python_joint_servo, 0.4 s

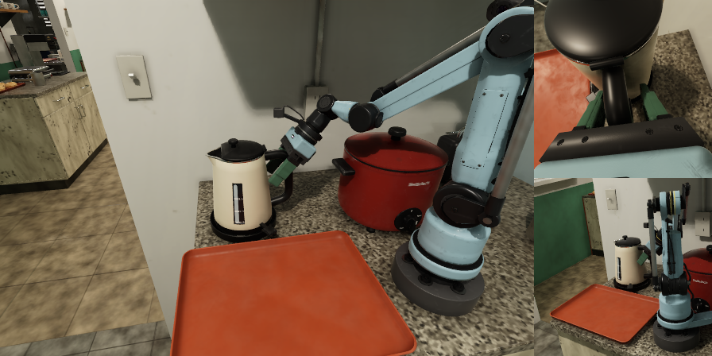R joints 17 4 128 36 72 113, 399 4 140, 45 44 -77, 70 -71 0, 58. Camera 56 517 478, 50 -71 -49, -82 -57 -1
arm.servo_j([0.291, 0.074, 2.234, 0.621, 1.259, 1.972])
arm.gripper.move(0.058)

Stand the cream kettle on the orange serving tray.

arm.gripper.move(0.000)
